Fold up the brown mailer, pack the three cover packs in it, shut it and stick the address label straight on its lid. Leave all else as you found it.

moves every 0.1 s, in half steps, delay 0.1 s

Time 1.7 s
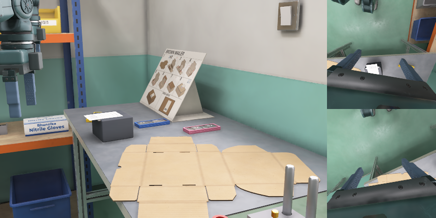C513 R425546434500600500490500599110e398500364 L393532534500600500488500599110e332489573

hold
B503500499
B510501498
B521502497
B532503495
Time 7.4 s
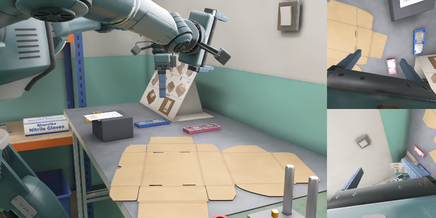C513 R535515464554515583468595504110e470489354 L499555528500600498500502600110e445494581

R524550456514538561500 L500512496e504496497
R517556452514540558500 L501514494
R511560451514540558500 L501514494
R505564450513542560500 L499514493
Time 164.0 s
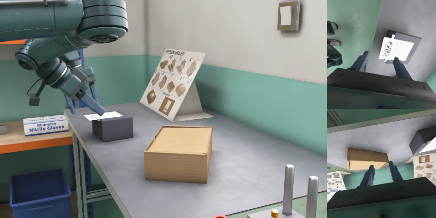C513 R459556473562571534452500588040e475497402 L435565527525596513585471545066e359493551

L485486494528500449486
L488488493528502449500
L489486496527502447492
L489486496527500447500
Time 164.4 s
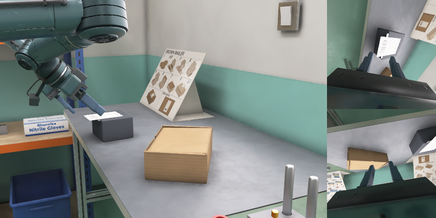C513 R459556473562571534452500588040e475497402 L432563526558575531567434535043e348495555

L489486496527500451500
L495490497517500469500
hold
hold
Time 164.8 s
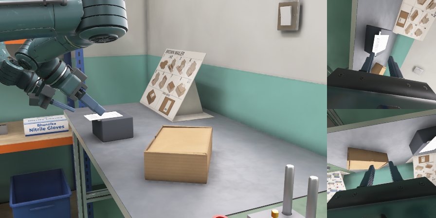C513 R459556473562571534452500588040e475497402 L430560525577550540544413524039e343506557

L500500500
L499504502501500498500
L502516505505498491500e504512500
L503532511509498484500
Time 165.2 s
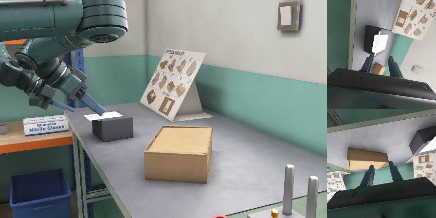C513 R459556473562571534452500588040e475497402 L430561526577549541543413523039e343506557

L505538512511498481500
L507538513511498481500
L515532515509498484500
L524526518506500490500
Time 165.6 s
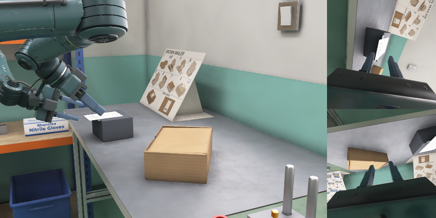C513 R458556473562571534452500588040e475497402 L431568528582535545531406517039e344514555

L534518521503500495500
L534510521
L523504513
hold
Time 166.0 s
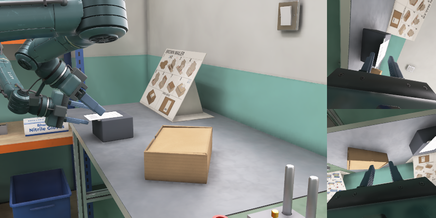C513 R459556473562571534452500588040e475497402 L438572533583531546527405515039e347518554

hold
L500500500500500500461
L500500500
hold
hold
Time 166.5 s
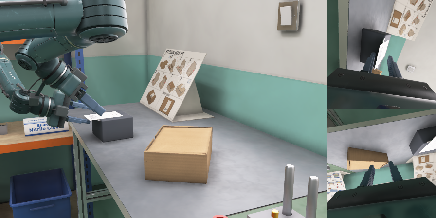C513 R459556473562571534452500588040e475497402 L439572533583531546527405515031e348518554

hold
hold
hold
hold
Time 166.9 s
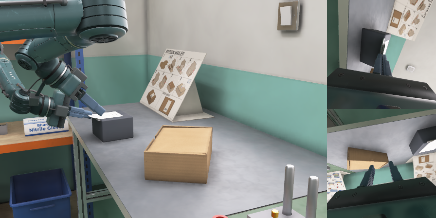C513 R459556473562571534452500588040e475497402 L439572533583531546527405515000e348518554

hold
hold
hold
hold
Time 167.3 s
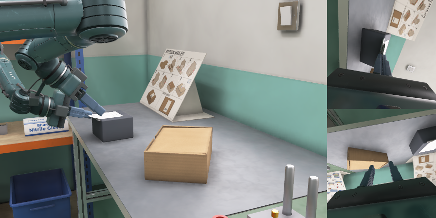C513 R459556473562571534452500588040e475497402 L439572533583531546527405515000e348518554

L498500499
hold
hold
L497476498e497480505
L493450496e493466508
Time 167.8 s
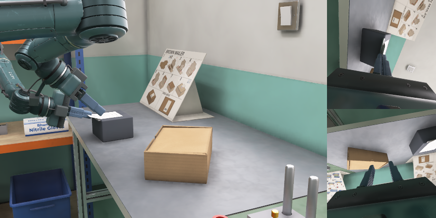C513 R459556473562571534452500588040e475497402 L438571532583531546527405515000e348518554

L488440493
L483442490
L480442491
R505500498497498501493 L486446483500502500500
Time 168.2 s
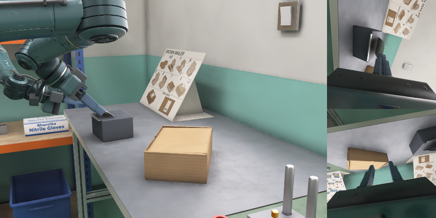C513 R459556473562571534452500588040e475497402 L435559531583531546527405515000e345512556

R539498492488484505500 L525466463501512503500e524476497
R573496483481468510486 L569486442499524506500e562476487
R592496478477460512500 L592494430498530508500
R592496478477456512480 L594496426498530508500
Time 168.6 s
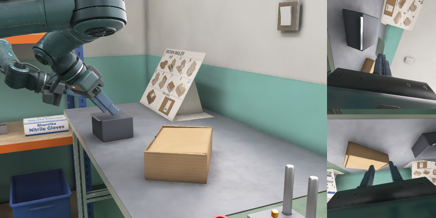C513 R469556470553577535439506579039e476494391 L443553522587534536532406512000e349506555

R591496480478456511500 L591498427499530506500e571484475
R594494479481456510487 L591496427499532506500e572480469
R594494479484454512500 L591496427499532506500e566484468
R594496479484452512495e496500479 L590498429497532505500e564488463
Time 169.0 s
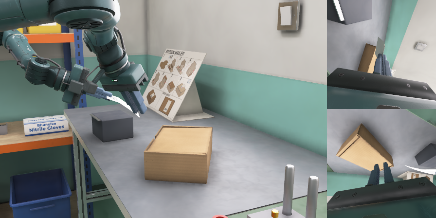C513 R488555466533587536417509555013e474491374 L463552506591539515539408505000e365503549

R594496479487452511500e498502495 L592496430498532503500e565486461
R592498478490452510494e498502499 L590498429498532503500e566488452
R592498478491452509500e508518527 L591498427498532503500e565490449
R586498481491454509500e511524543 L585496433499530502500e561490444
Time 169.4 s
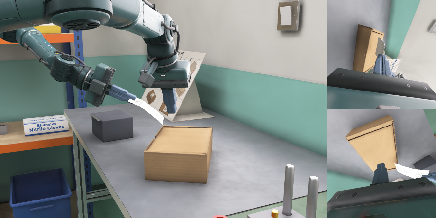C513 R508555460512593536403504522000e473491371 L482551491591542494542409497000e379500540

R552500488496470507500e508516532 L553498458500518500500
R519500495 L517500486
hold
L499500502
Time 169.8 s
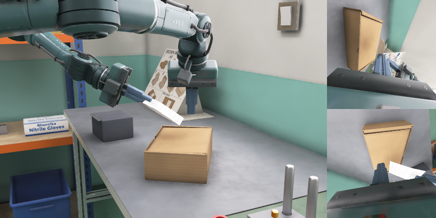C513 R517555458501594535400499504000e475495377 L491551483589542484541409492000e387499532

hold
hold
hold
L502502501
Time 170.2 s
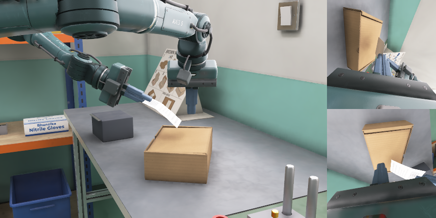C513 R517555458502594534400500505000e475495377 L491551483589542484541409492000e387499532

hold
hold
hold
R504506514 L516510484497500496500
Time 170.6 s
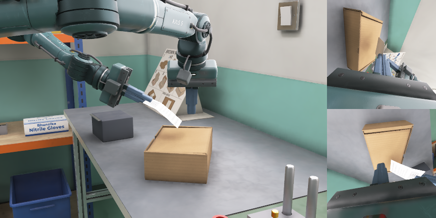C513 R517555458502594534400500505000e475495377 L492551484589542484541409492000e387499532

R508512527 L533520470498500492500
R509516533500498500500 L539526462499500490500
R510516531 L538522464500498488500
R510516531 L537522461498498487500
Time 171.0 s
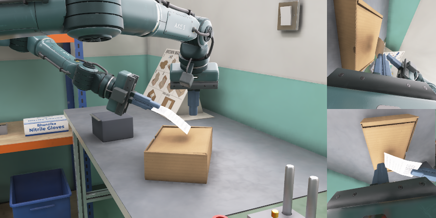C513 R519557464501594535400500504000e476496382 L498555477591537483536407493000e390507527

R509516530 L536524465497500489500
R505518519 L521526479498500495500
R502520505 L506526494
R500522500 L500526500
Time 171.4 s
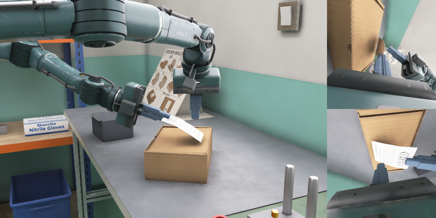C513 R521561468501594534400500504000e476498389 L504560472594531483531405495000e394519520

R500524500 L500526500
R502524501 L497524501
R502522501 L493526501500500504500
R500522500 L493526501503500511500
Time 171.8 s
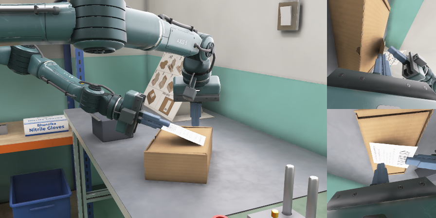C513 R521566468501594535400500504000e476501390 L504566472593532483531405495000e393524518

R500524500 L497524498504500518500
R500524500 L499522497504500525500
R500524500e500502504 L498516499503500527500
R501522498e500500504 L499508502504500518500
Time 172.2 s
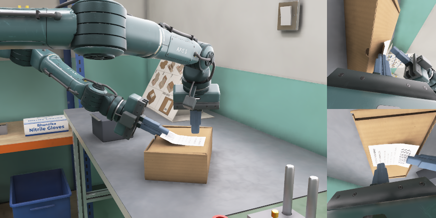C513 R521571469501594535400500504000e476503390 L503571471588545485545411492000e396517516

R501518498e502506505
R500520500
R499518502
R500512500
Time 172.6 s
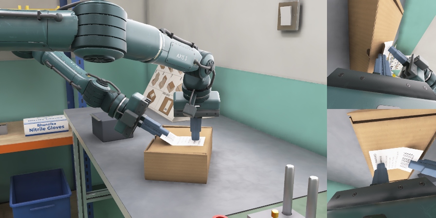C513 R521575468501594535400500504000e476504391 L503572472585550486549413491000e399511513

hold
hold
R500512500497500501500 L501496498498500499510
L504494497498500499513
L504494497
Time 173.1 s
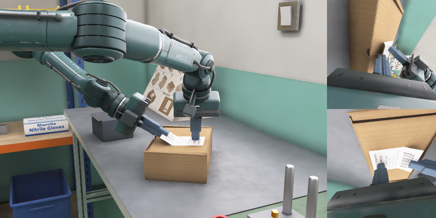C513 R521575468501594535400500504000e476504391 L503571472585550486549413491004e399511513

L501494498
L490490501
L477484503e490472522
L473482508e487474527
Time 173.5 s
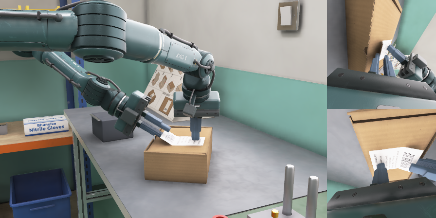C513 R521575468501594534400500504000e476504392 L502570471586550485549413492013e398509514

L471484507
L471484507
R498510499 L474486510500500500509
R496498500 L479488530
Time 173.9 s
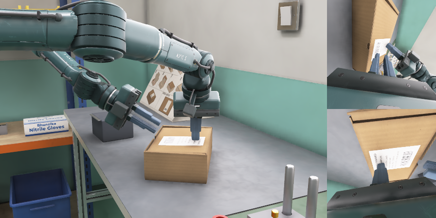C513 R521575468502594534400500504000e476504392 L496566473586550485549413492013e396505520

R488488500 L486490550499500502518
R464484507 L492494564
R444490510 L499498568502502501509
R455506507 L504502571
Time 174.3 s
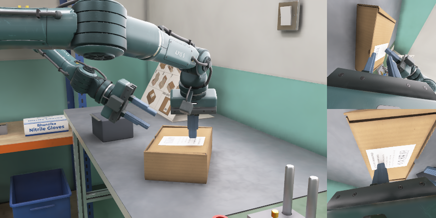C513 R517573469501594534400500504000e476503390 L492563482585550485549413492031e391502527

R482516504 L504504566500500500500
R496520500 L501504544
R498518499 L500502516
R498514499
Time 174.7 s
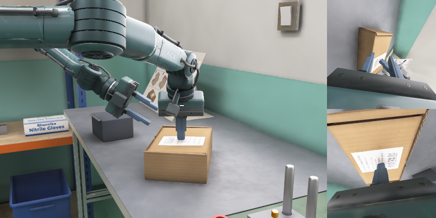C513 R511575470502594534400500504000e476503388 L493564495585550485549413492040e387502532

R498512499
R496498500
R488486500
R465482506
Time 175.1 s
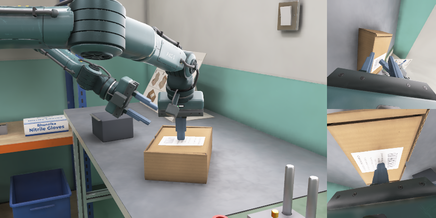C513 R511575470502594534400500504000e476503387 L493564495585550485549413492040e387502532

R442490509e499482486
R455506507e499490493
R482516504
R497520501
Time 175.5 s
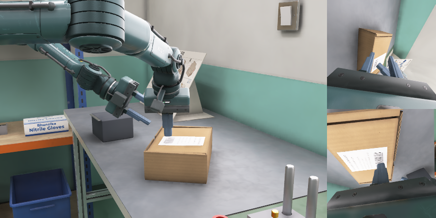C513 R503573472502594534400501504000e476500385 L493564495585550485549413492040e387502532

R497520501
hold
hold
hold
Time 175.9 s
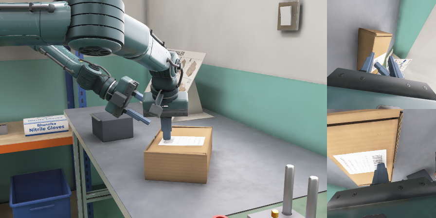C513 R502576472502594534400501504000e476501386 L493564495585550485549413491040e387502532

hold
R498478499499498502510
R497446496499498502519 L502500501
R500430491e497468480
R500438484500500500526e497470477
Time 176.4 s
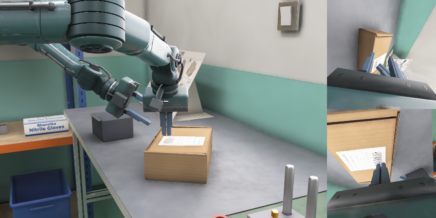C513 R502570471501594534400500503006e476499384 L493564495585550485549413492040e387502532

R501446478e496474475
R500448475500500500522e495478472
R501450473e493478471
R502450471500500500519
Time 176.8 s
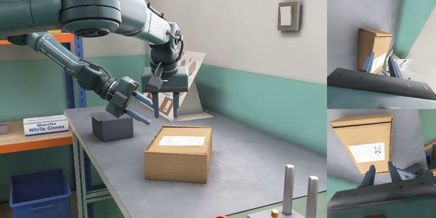C513 R502558467502594534400501503041e475493379 L493564495585550485549413492040e387502532

R500452470
R501454473
R501472482
R500490496
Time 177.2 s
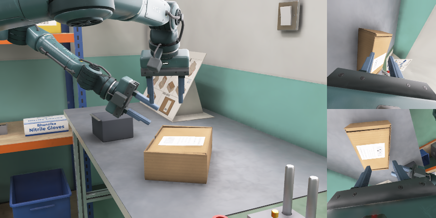C513 R502548461502594534400501504060e473490373 L493564495585550485549413492040e387502532

hold
hold
hold
hold
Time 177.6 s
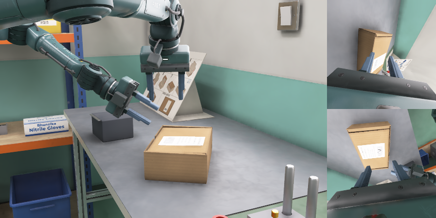C513 R502546460502594534400501503060e473490372 L493564495585550485549413492040e387502532

hold
hold
hold
hold
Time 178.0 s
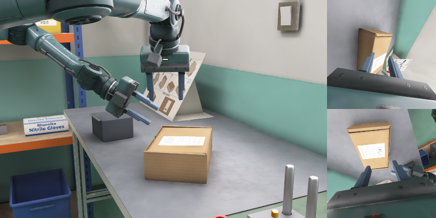C513 R502546460502594534400500503060e473490372 L493564495585550485549413492040e387502532

hold
hold
hold
hold
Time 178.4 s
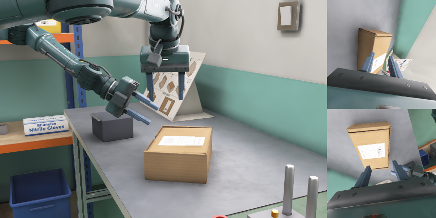C513 R502546460502594534400500503060e473490372 L493564495585550485549413492040e387502532

done
